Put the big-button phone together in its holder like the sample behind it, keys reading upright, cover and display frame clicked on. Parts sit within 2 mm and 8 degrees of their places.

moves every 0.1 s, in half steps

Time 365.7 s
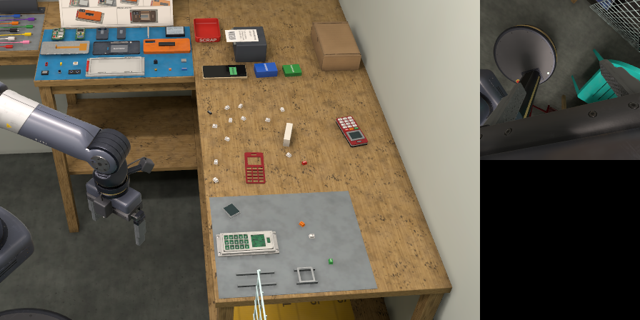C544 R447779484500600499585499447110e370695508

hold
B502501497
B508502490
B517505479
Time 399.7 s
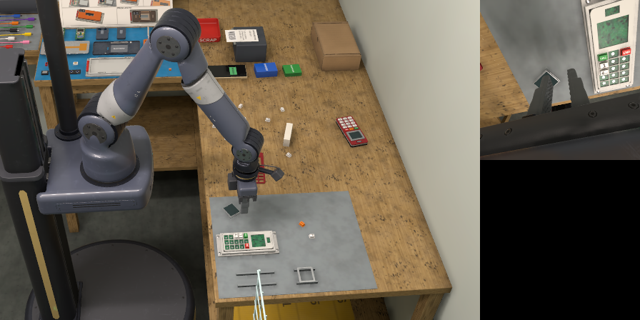C544 R519838559500600500515500401025e474708570

R534500625500494500500
R535500627502492499503
R535500627502492499500
R534500625502494499500
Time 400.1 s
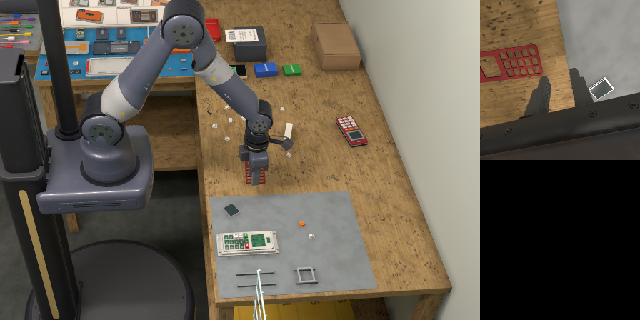C544 R527838586500600499521499402031e478710584

R537500628502494499500
R537500628503494501500
R535500627501492502500
R534500625502492499500
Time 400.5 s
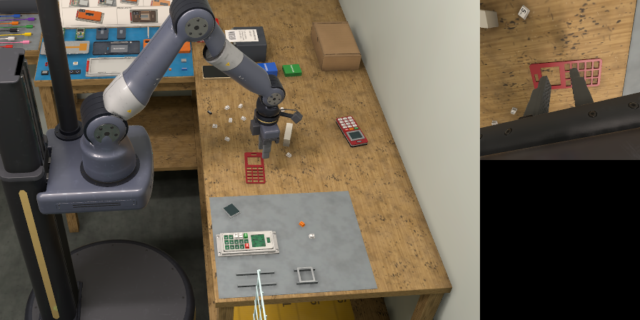C544 R535838614499600499526500403031e482715598

R536500625502494499500
R536500626502494499500
R536502625502492499500
R534504625502492499500
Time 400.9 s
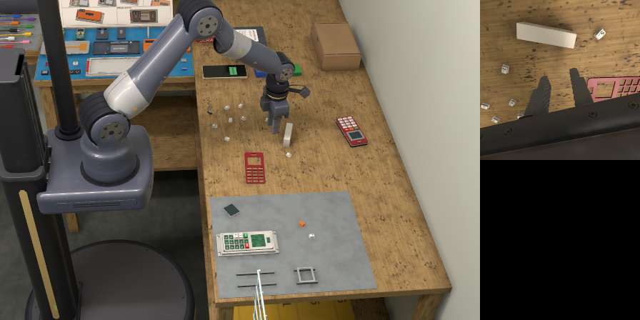C544 R543838642500600500531500405031e485724613

R535512627502494499500
R535520623502494499500
R528526604500494500500
R523528582502494499500
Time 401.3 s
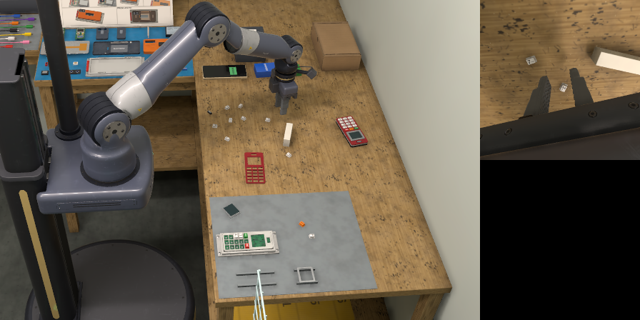C544 R550842668499600499535500406031e490740627

R516522554
R511514533
R504506514
hold
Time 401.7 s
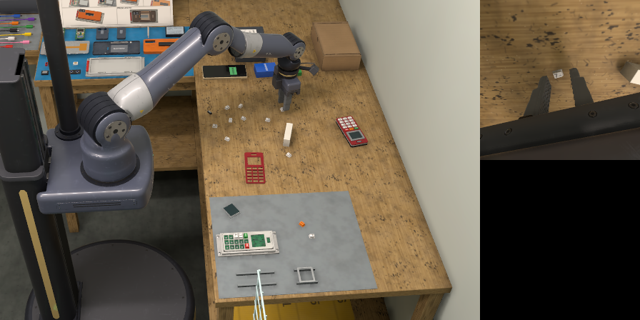C544 R552846677500600500536500407031e492749631

hold
hold
hold
R498496496
hold
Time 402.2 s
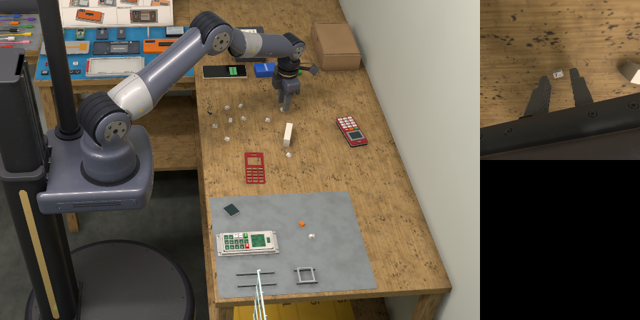C544 R552846676500600500536500407031e492749631

R498496496
hold
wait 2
R494510501500504500490
R490520502500508500500
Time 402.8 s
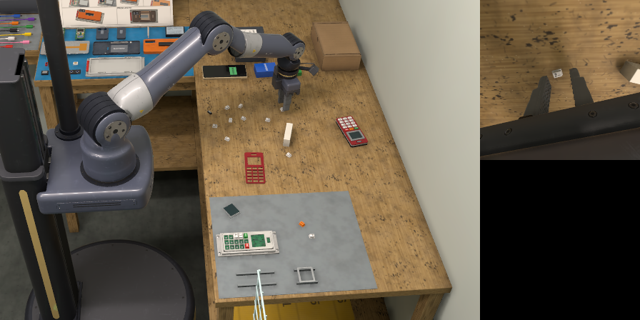C544 R552847676500600500535500406027e492749631

R492520502
R497512499500502500500
R499506498
R499502498500500500489
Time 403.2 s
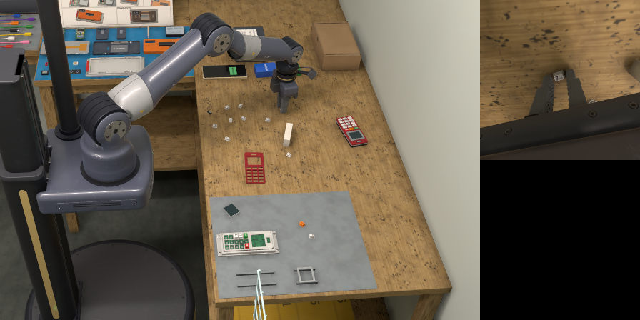C544 R551850677500600500533500406021e492750632

hold
hold
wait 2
R497492499
R497482495
